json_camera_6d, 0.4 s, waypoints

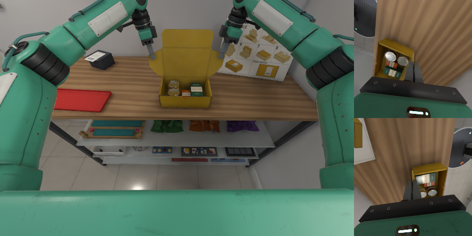R 209 -297 605, -18 63 75, -2 76 -64, 2. L -116 -293 607, 16 61 78, -22 -75 63, 2. Base. Head 0 52. Camera 1354, 0 -61 -79
{"right": {"position": [0.209, -0.297, 0.605], "rotation": [0.984, 0.127, 0.126, -0.017, 0.765, -0.644], "gripper": 0.002}, "left": {"position": [-0.116, -0.293, 0.607], "rotation": [-0.963, 0.268, -0.013, -0.216, -0.747, 0.629], "gripper": 0.002}, "base": [0.000, 0.000, 0.000], "head": [-0.006, 0.908]}

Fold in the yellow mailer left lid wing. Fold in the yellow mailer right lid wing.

{"right": {"position": [0.204, -0.274, 0.587], "rotation": [0.887, 0.446, -0.117, -0.432, 0.716, -0.548], "gripper": 0.000}, "left": {"position": [-0.108, -0.269, 0.591], "rotation": [-0.812, 0.552, -0.190, -0.567, -0.668, 0.481], "gripper": 0.001}, "base": [0.000, 0.000, 0.000], "head": [-0.007, 0.907]}
